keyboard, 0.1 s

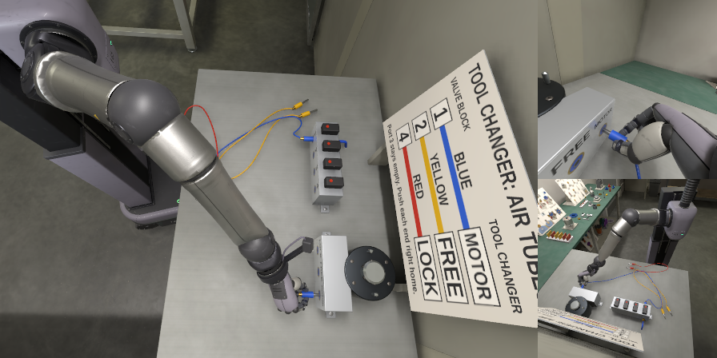R 117 657 -33, 59 81 -1, -1 0 -100, 2, tips 13 28 104, 13 48 105, 5 37 53, -8 31 53. Base. Camera 705, 5 93 35, 100 -5 0

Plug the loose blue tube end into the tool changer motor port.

> d1 j1 x2
